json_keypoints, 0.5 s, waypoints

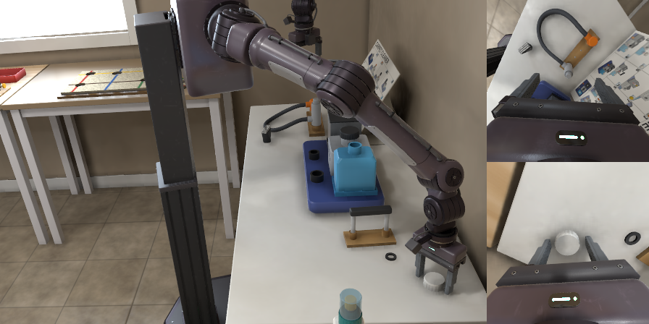R 437 -544 15, 0 0 -100, -42 91 0, 68. L 421 371 269, 1 0 -100, 94 34 1, 110. Base. Camera -118 -1350 872, 14 86 -49, 98 -20 -8
{"right": {"points": [437.1, -544.0, 135.0, 455.9, -583.3, 14.9, 418.7, -503.8, 15.1]}, "left": {"points": [420.3, 371.2, 389.3, 482.3, 393.3, 269.7, 360.0, 349.0, 268.9]}, "base": [0.0, 0.0, 0.000]}

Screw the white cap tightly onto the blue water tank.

{"right": {"points": [437.1, -541.9, 142.9, 450.6, -569.3, 22.8, 423.9, -513.5, 23.0]}, "left": {"points": [421.3, 372.1, 388.6, 483.2, 394.0, 269.0, 361.0, 349.8, 268.2]}, "base": [-0.1, 0.3, 0.000]}
